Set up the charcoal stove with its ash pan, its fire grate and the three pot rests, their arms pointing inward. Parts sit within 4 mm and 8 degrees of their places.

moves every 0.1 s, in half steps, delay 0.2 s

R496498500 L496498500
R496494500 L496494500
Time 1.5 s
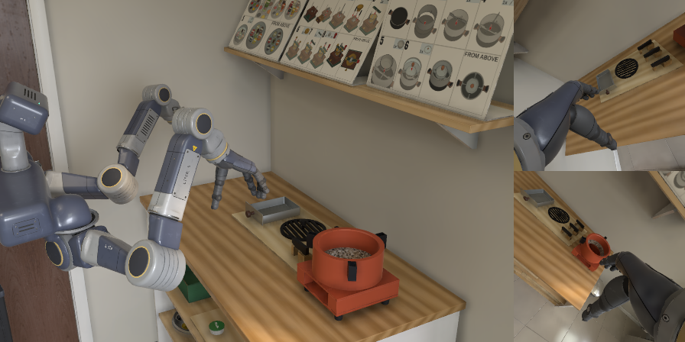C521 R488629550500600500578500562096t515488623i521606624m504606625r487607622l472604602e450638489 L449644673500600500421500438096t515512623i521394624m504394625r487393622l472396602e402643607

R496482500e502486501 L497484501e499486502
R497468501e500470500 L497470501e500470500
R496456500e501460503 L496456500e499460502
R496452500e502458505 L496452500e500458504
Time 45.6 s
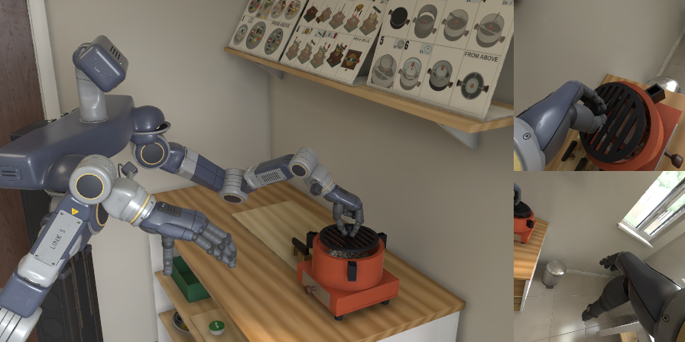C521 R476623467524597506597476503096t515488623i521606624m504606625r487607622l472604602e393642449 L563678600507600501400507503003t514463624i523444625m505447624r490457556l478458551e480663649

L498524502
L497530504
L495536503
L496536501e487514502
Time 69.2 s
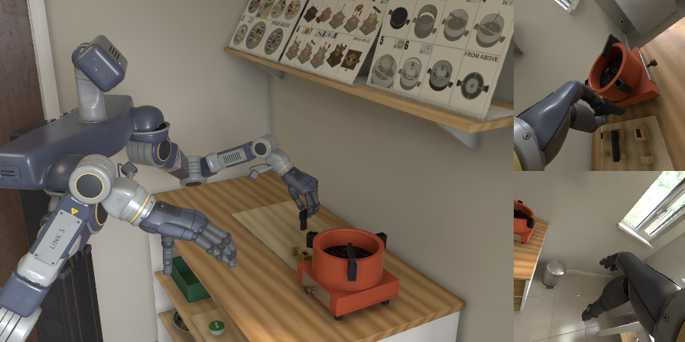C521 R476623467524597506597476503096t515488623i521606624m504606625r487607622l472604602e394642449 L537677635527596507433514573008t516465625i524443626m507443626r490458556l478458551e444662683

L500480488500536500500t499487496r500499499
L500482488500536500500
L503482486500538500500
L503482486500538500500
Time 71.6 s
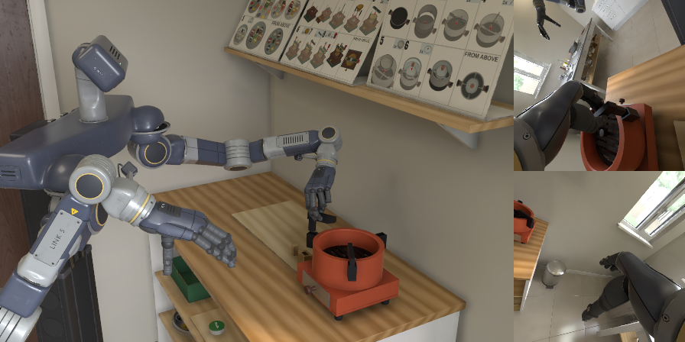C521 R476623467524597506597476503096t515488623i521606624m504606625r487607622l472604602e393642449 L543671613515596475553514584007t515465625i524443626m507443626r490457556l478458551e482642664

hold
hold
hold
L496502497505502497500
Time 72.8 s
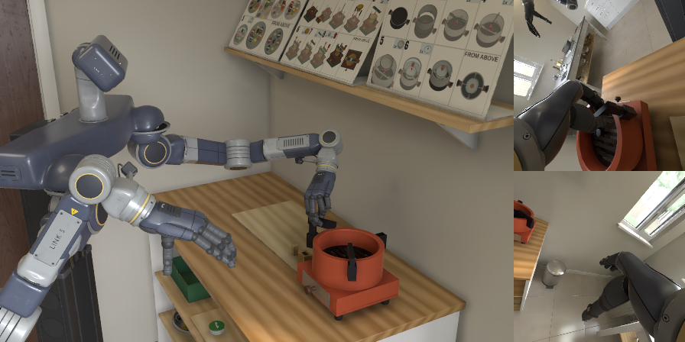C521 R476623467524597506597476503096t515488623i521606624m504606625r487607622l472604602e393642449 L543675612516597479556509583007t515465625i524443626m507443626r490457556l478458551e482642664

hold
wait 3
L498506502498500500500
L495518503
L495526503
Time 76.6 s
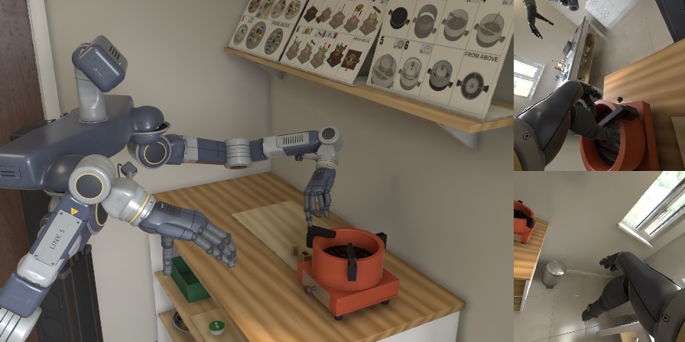C521 R476623467524597506597476503096t515488623i521606624m504606625r487607622l472604602e393642449 L543672612517596479556509583060t515504625i519400626m505457589r490460566l479461559e483641664

Lm500500495
hold
L497498506500498500500
L500492520500488500500
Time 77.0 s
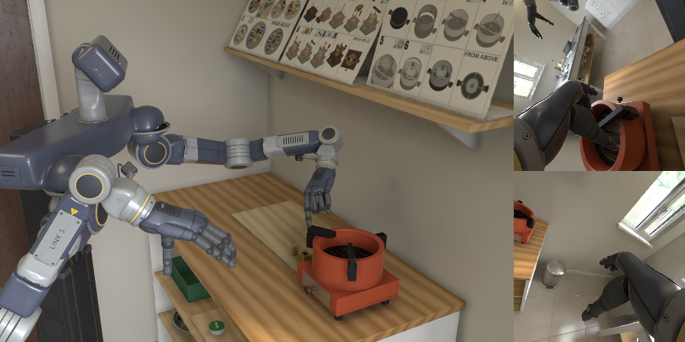C521 R476623467524597506597476503096t515488623i521606624m504606625r487607622l472604602e393642449 L543672612517596479556509583071t515512623i516395624m506457574r490460566l479461560e483641664

L503488535502478502500
L503492545504472503500
L504496552504466503500
L506500554504464503500e471504531
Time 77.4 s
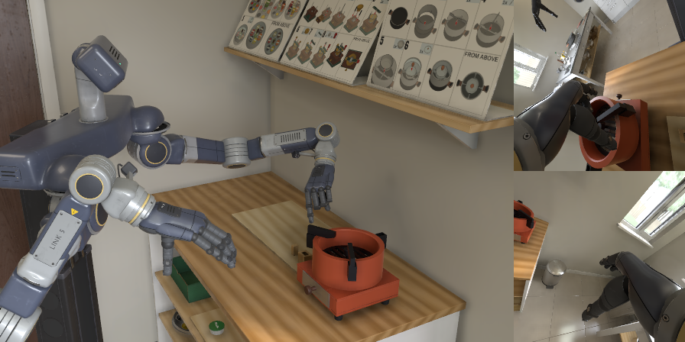C521 R476623467524597506597476503096t515488623i521606624m504606625r487607622l472604602e393642449 L544670619518597483543508590071t515512623i516395624m506456574r490460566l479461560e479641668

L506504554504464503500e471500531
L506510554503464505500
L506512554501466504500
L506518554502466502500
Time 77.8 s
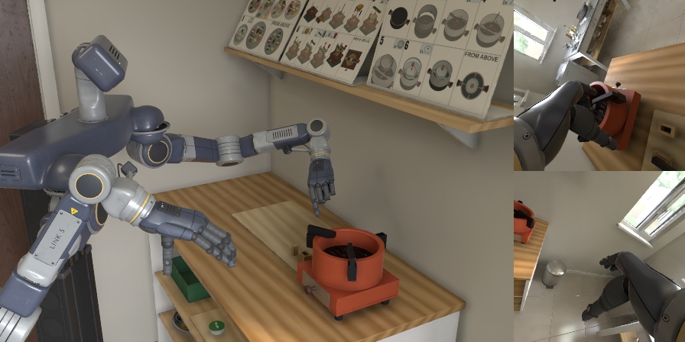C521 R476623467524597506597476503096t515488623i521606624m504606625r487607622l472604602e393642449 L546671631519598490516506598071t515512623i516395624m506456574r490460566l479461560e473642675

L506524554503464505500
L506532554503464505500
L506542554501464504500e473516515
L506554552501464504500e473520511
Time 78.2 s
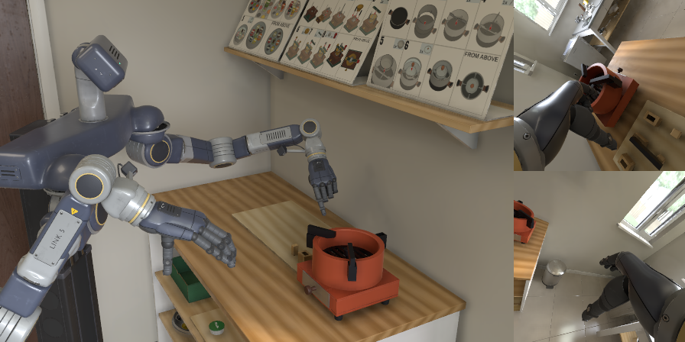C521 R476623467524597506597476503096t515488623i521606624m504606625r487607622l472604602e393642449 L548677643517598497489505599071t515512623i516395624m506456574r490460566l479461560e467646679

L506564552501466504500e476526506
L505568546502472502500e480530500
L505566538502476502500e484528497
L503558527500480502500e489522496
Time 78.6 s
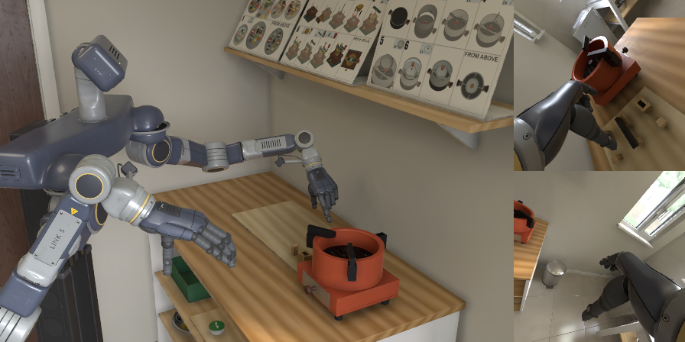C521 R476623467524597506597476503096t515488623i521606624m504606625r487607622l472604602e393642449 L550691654514599502464504593071t515512623i516395624m506456574r490460566l479461560e461651681

L502548521500486500500
L499536514500490500500
L498524510500494500500
L499512506
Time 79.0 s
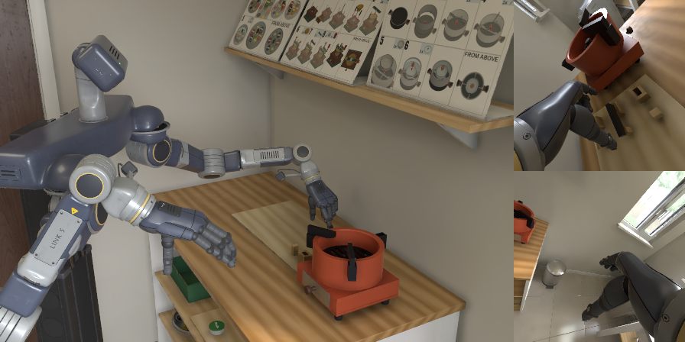C521 R476623467524597506597476503096t515488623i521606624m504606625r487607622l472604602e393642449 L551702659512599503453503588071t515512623i516395624m506456574r490460566l479461560e459656680

hold
hold
hold
hold
hold
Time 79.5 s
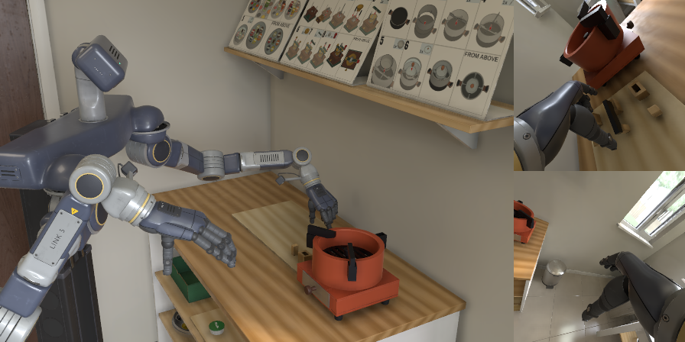C521 R476623467524597506597476503096t515488623i521606624m504606625r487607622l472604602e393642449 L551704660512599503453503588071t515512623i516395624m506456574r490460566l479461560e459657679

hold
hold
hold
hold
L498498500
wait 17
L498524500
L498548500
L498548500
L498532500
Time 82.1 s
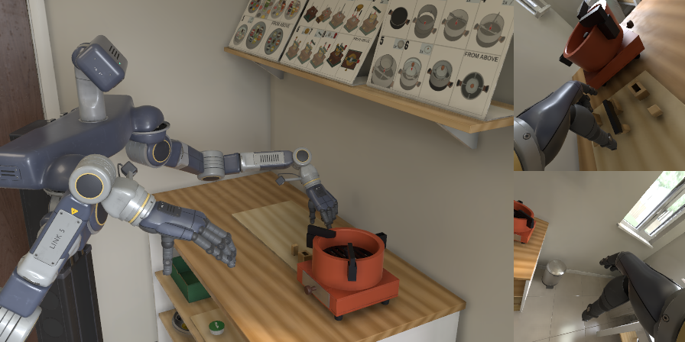C521 R476623467524597506597476503096t515488623i521606624m504606625r487607622l472604602e393642449 L551707660512599503453503588071t515512623i516395624m506456574r490460566l479461560e459659678

L498516502
hold
hold
hold
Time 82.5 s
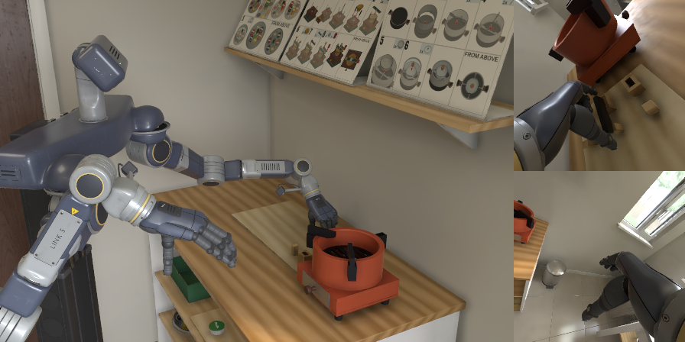C521 R476623467524597506597476503096t515488623i521606624m504606625r487607622l472604602e393642449 L551714660512599503453503588071t515512623i516395624m506456574r490460566l479461560e459660677

L498500500
Lt500499500i500504501
Lt499496501i499511501
Lt499494501i499510501
Lt500491501i500507501
Li500501501
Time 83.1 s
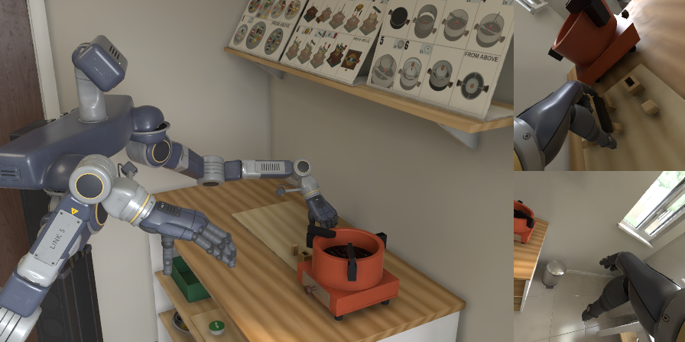C521 R476623467524597506597476503096t515488623i521606624m504606625r487607622l472604602e393642449 L551714660512599503453503588064t515509624i515403625m506456574r490460566l479461560e459660677

Lt500495500
L498498502t500499500i500503500
Lt500491501i500512501m500500499r500500499l500500499
Lt500483502i501521501m500500497r500500497l500500497
Lt500477501i501525501
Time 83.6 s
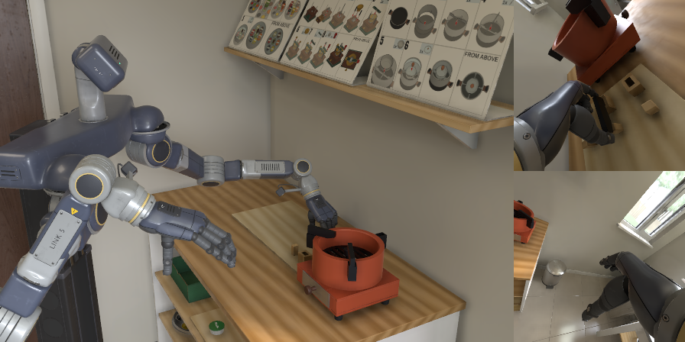C521 R476623467524597506597476503096t515488623i521606624m504606625r487607622l472604602e393642449 L551714660512599503453503588057t515502624i515404625m506456574r490460566l479461560e459660677

Lm500500497r500500497
L498492502t500477500i501524500m500500497r500500497l501499497
L498482502m500500497
L498470502t501477500m500500497r500500497
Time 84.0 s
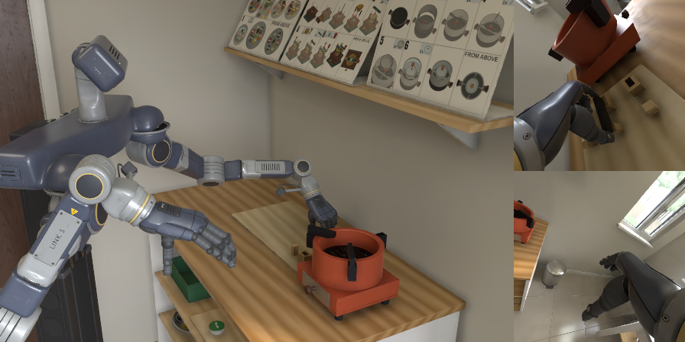C521 R476623467524597506597476503096t515488623i521606624m504606625r487607622l472604602e393642449 L551713660512599503453503588055t515501625i515406625m506456570r490460562l479461556e459660677

L498460500m500500497r500500497l500500498
L496454499e502480513
L496450499500498500500m500500497r500499497l500500498e501476515
L501442494500494500500e502478513
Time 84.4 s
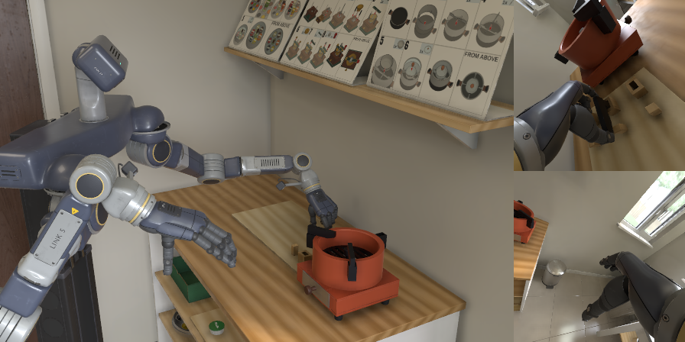C521 R476623467524597506597476503096t515488623i521606624m504606625r487607622l472604602e393642449 L551706660512599503453503588055t515501625i515406625m506456566r490460559l479460553e459658679

L509432483500488500500e504476511
L516428472500478500500m500499498r500499499l500499499
L519426463500468500500
L523430458500464500500
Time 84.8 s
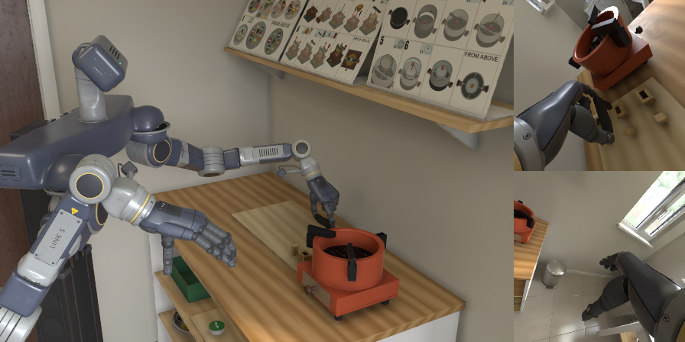C521 R476623467524597506597476503096t515488623i521606624m504606625r487607622l472604602e393642449 L553692657512599505444503583055t515501625i515406625m506456564r490459557l479460552e459653681

L525436456500462500500r499499499l500499499
L525442456500462500500e525466499
L523448456500462500500e527464495
L523454456500462500500e533466488
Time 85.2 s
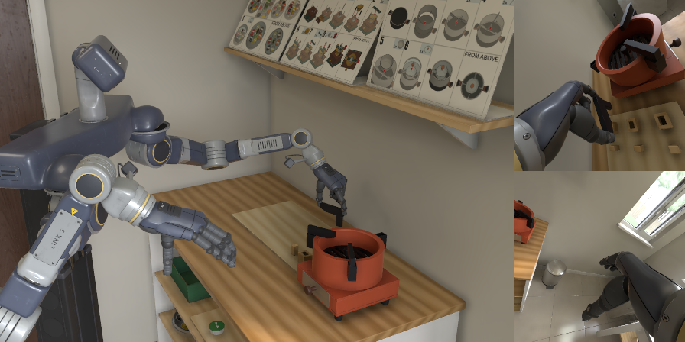C521 R476623467524597506597476503096t515488623i521606624m504606625r487607622l472604602e393642449 L559678647509599508423502564055t515501625i515406625m506455563r490458556l478458551e463646682

L525458456500462500500e536462485
L525462458500462500500
L525464456500462500500
L525470456500462500500
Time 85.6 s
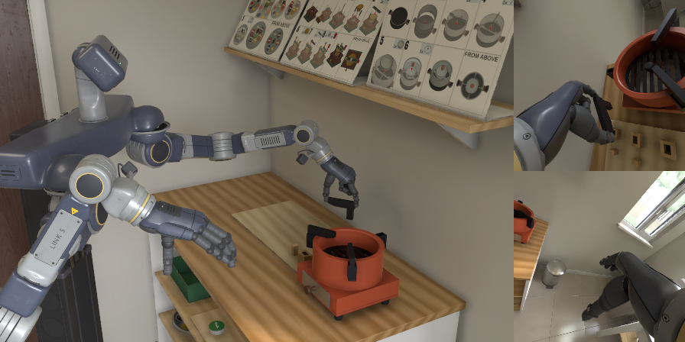C521 R476623467524597506597476503096t515488623i521606624m504606625r487607622l472604602e393642449 L564670638506599511408501539055t515501625i515406625m506455563r490458556l478458551e471638679

L525472458500462500500
L523476458500462500500
L523478458500464500500
L525482458500464500500
